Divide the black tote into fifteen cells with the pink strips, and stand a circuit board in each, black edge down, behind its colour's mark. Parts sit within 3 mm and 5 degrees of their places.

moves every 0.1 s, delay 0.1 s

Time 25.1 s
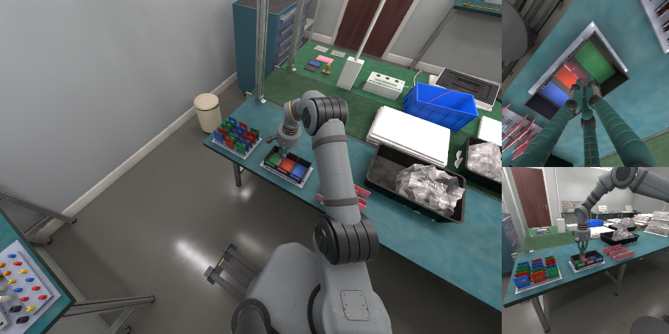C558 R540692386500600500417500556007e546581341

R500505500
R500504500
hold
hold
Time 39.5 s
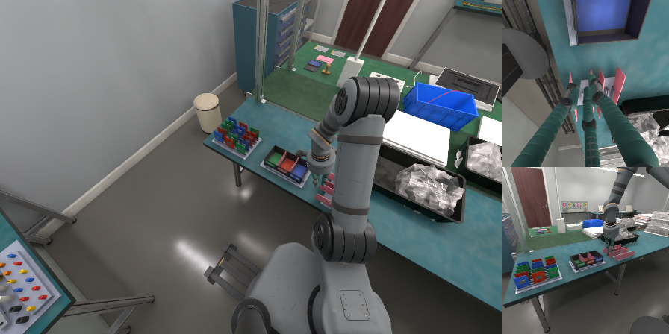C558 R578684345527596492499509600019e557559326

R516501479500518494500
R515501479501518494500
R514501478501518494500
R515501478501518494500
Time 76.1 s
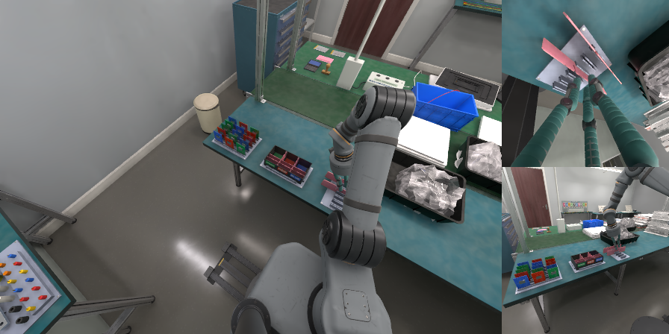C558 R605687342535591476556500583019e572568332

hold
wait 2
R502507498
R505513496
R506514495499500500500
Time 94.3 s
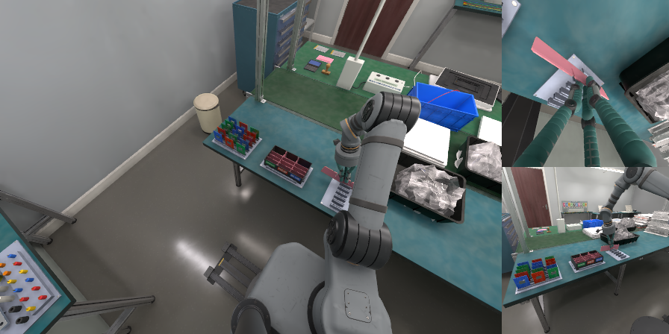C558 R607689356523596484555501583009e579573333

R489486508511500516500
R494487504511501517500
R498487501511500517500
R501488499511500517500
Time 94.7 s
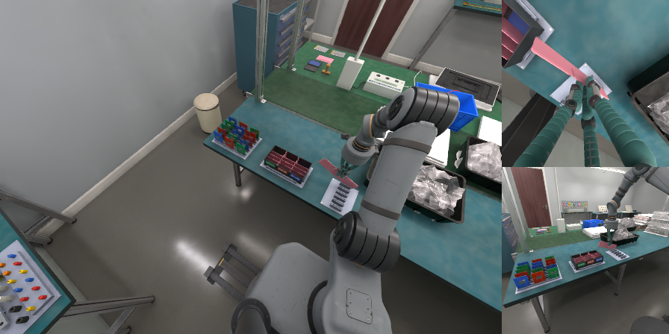C558 R603683359500600499556501583007e586565325

R503490498510500517500
R505491497510500517500
R507492496511500517500
R508493495511500517500
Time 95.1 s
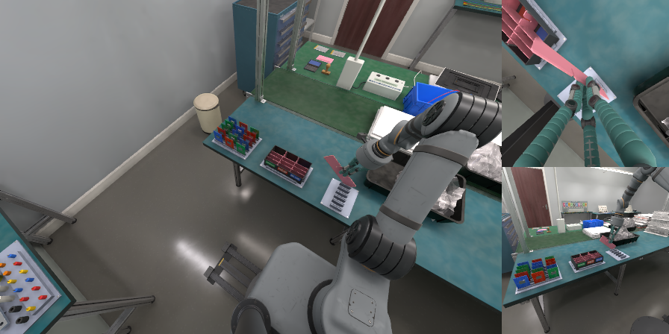C558 R604679358477596514556501583007e600562316

R508494494511500517500
R508495494511500516500
R509496494511500516500
R510497494511500516500
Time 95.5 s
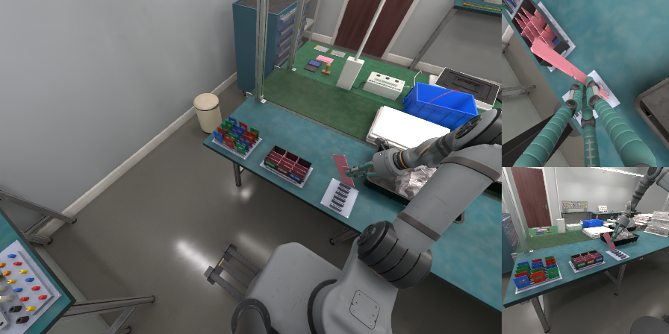C558 R608677356455585529555501583007e615566309

R511499494511500516500
R511501494511500516500
R511502493511500516500
R511504492510501516500
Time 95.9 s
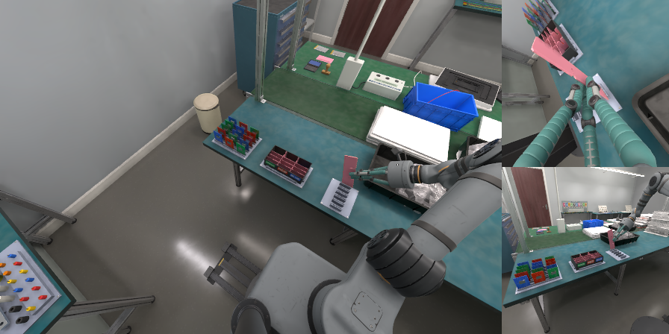C558 R612676353437566541555501584007e631577303

R512505492510501515500
R510506493509500513500
R507506495507500510500
R504504498504501506500
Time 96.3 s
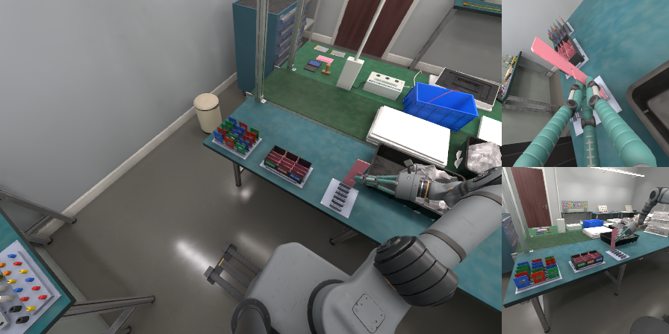C558 R617679350425545549555501584007e643594297

hold
hold
hold
hold
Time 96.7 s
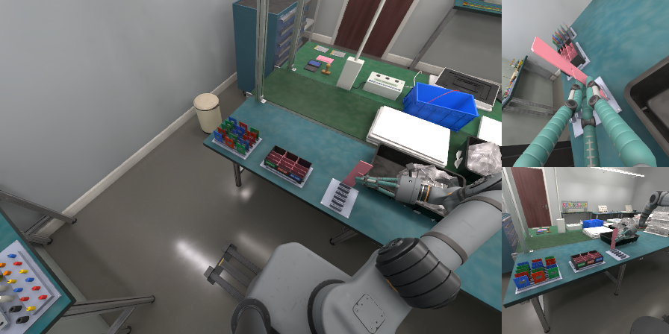C558 R618679350424542550556501583007e646599295

hold
hold
R500500500500500500511
hold
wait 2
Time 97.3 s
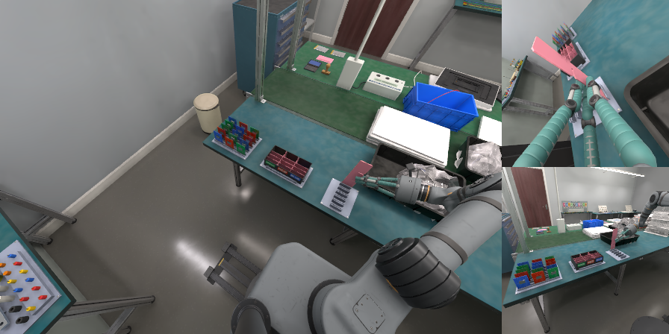C558 R618679350424542550556501583011e646599295

hold
hold
R499499500498500497522
R497497501495500492500
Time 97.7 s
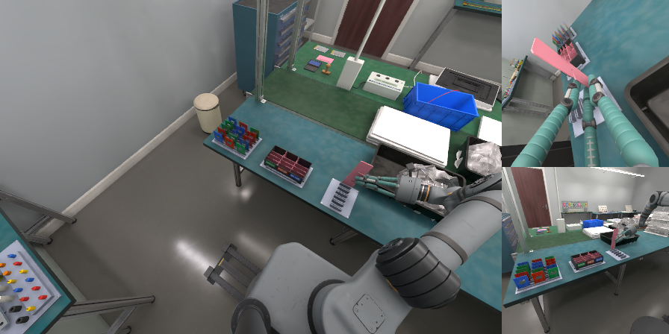C558 R618679350424542550556501583018e646599295

R496495502492499488500
R495494502490500485500
R495494501489500484500
R494494501489500484500
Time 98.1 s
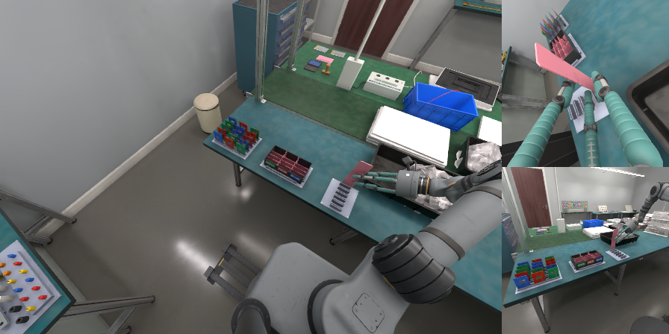C558 R616677350432558545556501583040e639585298

R495494501488499484500
R495494502488499483500
R495495503489499483500
R495496502489500484500
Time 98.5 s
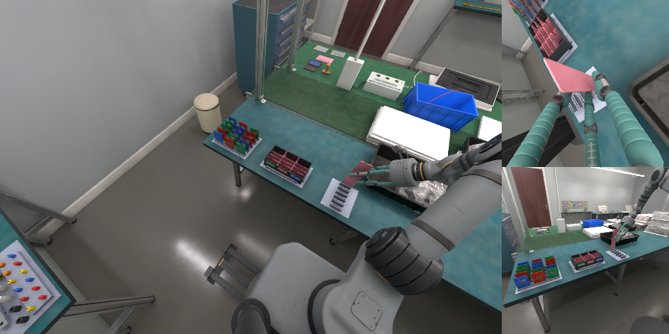C558 R614675351452582532556501583040e621566304

R497496502489500484500
R497496503489500484500
R496497503488500484500
R496498502488500484500
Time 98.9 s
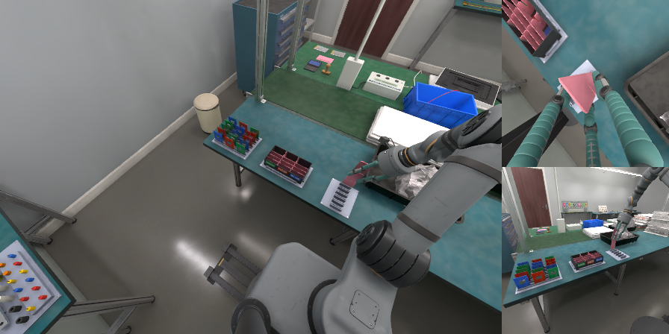C558 R613673352470594519556500583040e609560307

R496498502489500483500
R497498502489500483500
R497499502488500484500
R497500502488500484500
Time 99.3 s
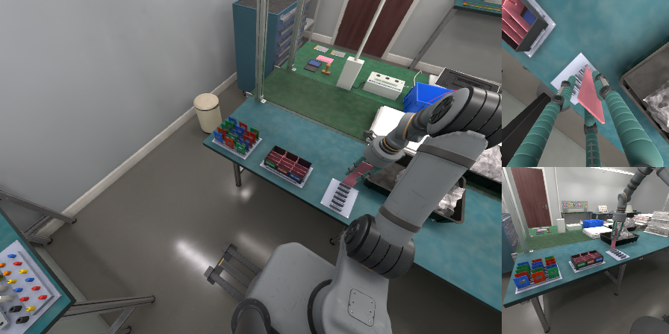C558 R611672353497600502556500583040e591557315

R497502502488500483500
R497502501488500483500
R497502502488500483500
R497502502488500483500
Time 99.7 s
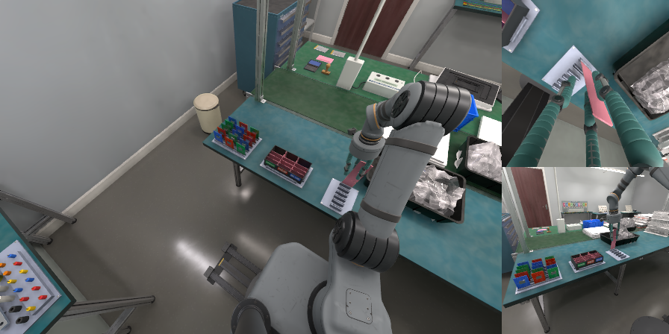C558 R610672353518598487556501583040e582560322

R497503501488500482500
R497504501489500482500
R497504502489500483500
R497504502488500483500
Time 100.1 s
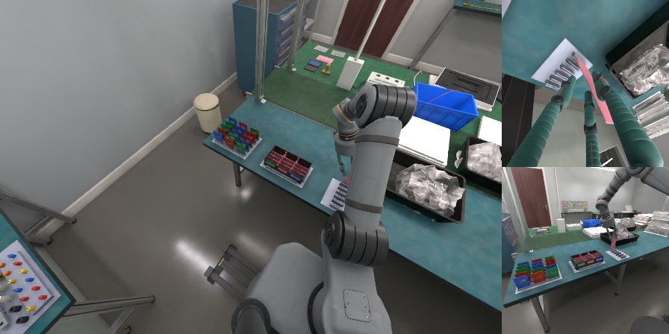C558 R608673355544585471556500583040e567572335

R496505502488500483500
R495505502489500483500
R496505502489500483500
R497505503489499483500
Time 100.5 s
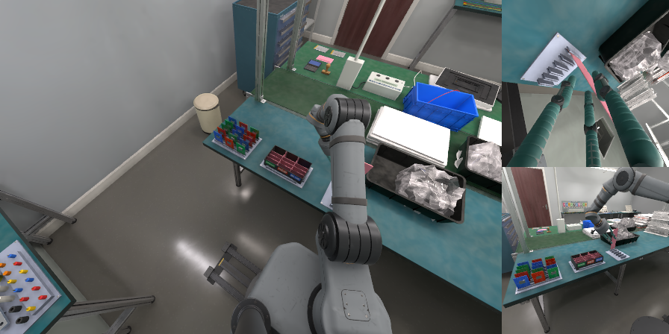C558 R607675356560568459556500583040e560585342

R496506503490499485500
R496505502491500487500
R498503501494500490500
R500502500497500495500
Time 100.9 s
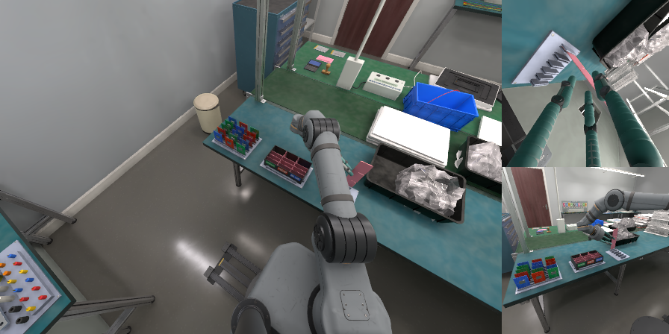C558 R605677357574544450556500583040e551610347

hold
hold
hold
hold
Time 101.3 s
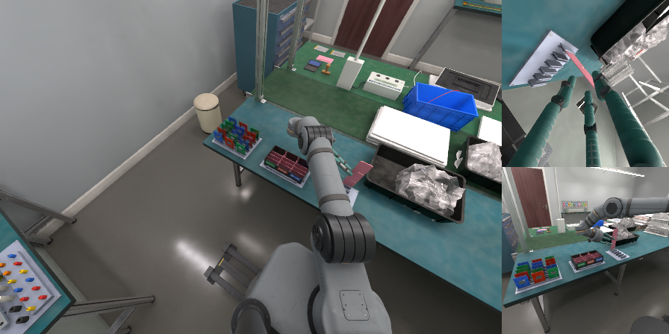C558 R605677357575542449556500583040e551611347

hold
hold
R507503497500500500484
R514507494499499501460
R514507494
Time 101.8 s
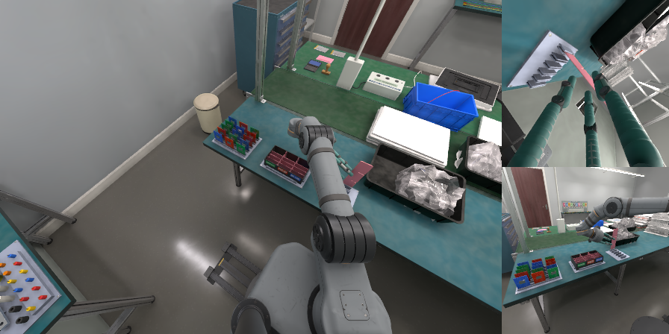C558 R608679356576542450555501583034e553611347

R508504496500500500500
R503501498
hold
hold
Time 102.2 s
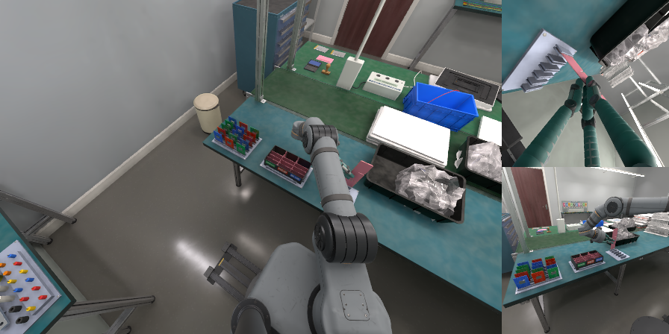C558 R610680355576542450555501583008e554611347

hold
R500487500502500503500
R500474500504500506500
R499469501507501510500
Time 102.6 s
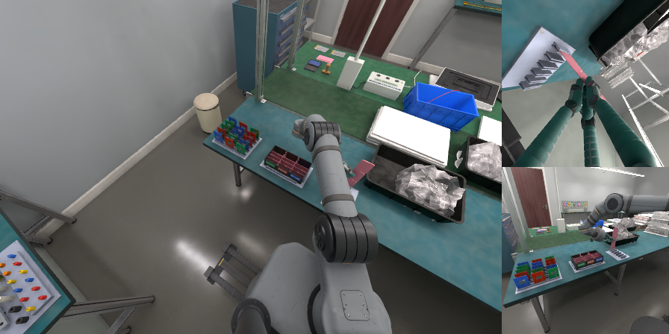C558 R610676354575545451555501584007e555607346

R497471501509501513500
R492474504510500516500
R487477507510500516500
R481483512510501516500
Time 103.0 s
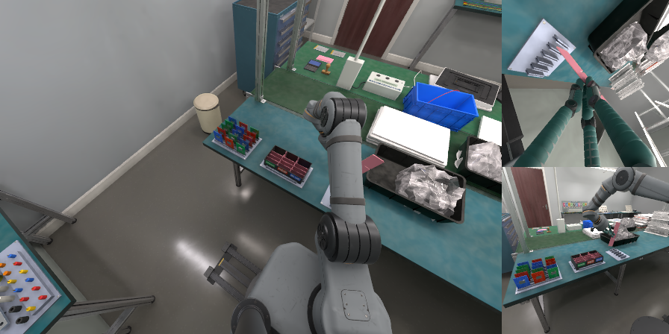C558 R608664356563565458555501584007e558582341

R475490516510501516500
R470497520510500516500
R465501521511500516500
R462503521511501516500
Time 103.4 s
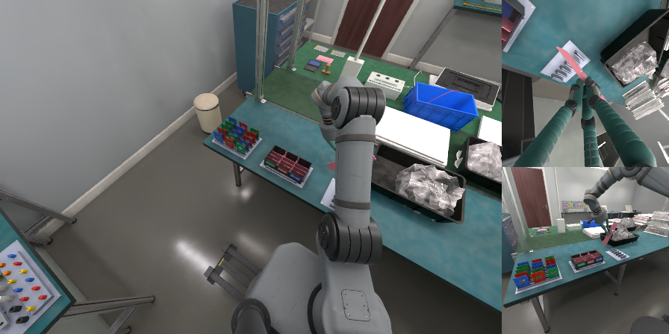C558 R596661363545584469555501583007e560570335

R459505522511500517500
R457507523511500517500
R456508523511500517500
R457509522511500517500
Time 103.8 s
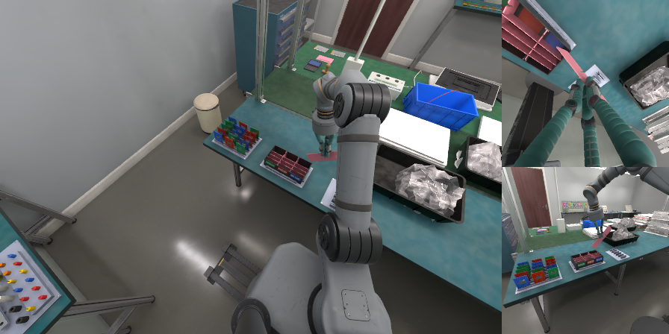C558 R576663374521597485555501583007e559566332

R458510521511500517500
R461511519511500517500
R463512517511500517500
R468514515511500517500
